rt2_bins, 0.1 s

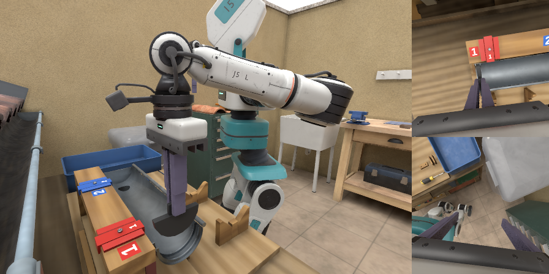R 261 -355 422, 0 0 -100, 0 -100 0, 128. L 325 596 226, -1 0 -100, 54 -84 -1, 7. Base. Camera 302 930 438, -9 -97 -24, -100 9 1

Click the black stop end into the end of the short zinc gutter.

0 128 128 128 128 128 128 0 128 128 122 128 128 128 254 128 128 128
